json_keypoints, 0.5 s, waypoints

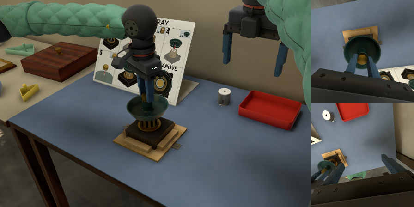R 813 -358 282, 0 0 -100, 0 -100 0, 110. L 731 -99 154, 0 0 -100, 30 95 0, 29. Base. Camera 240 -564 570, 62 55 -55, 63 -78 -7
{"right": {"points": [813.8, -357.7, 402.3, 813.5, -292.6, 282.4, 813.5, -422.6, 282.3]}, "left": {"points": [731.2, -98.6, 274.5, 738.4, -75.4, 154.5, 723.7, -121.9, 154.5]}, "base": [0.0, 0.0, 0.000]}

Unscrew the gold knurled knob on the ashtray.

{"right": {"points": [813.8, -357.5, 402.5, 813.3, -292.5, 282.5, 813.3, -422.5, 282.5]}, "left": {"points": [730.9, -97.8, 274.8, 724.3, -90.3, 154.8, 737.3, -105.7, 154.9]}, "base": [0.1, 0.1, 0.000]}
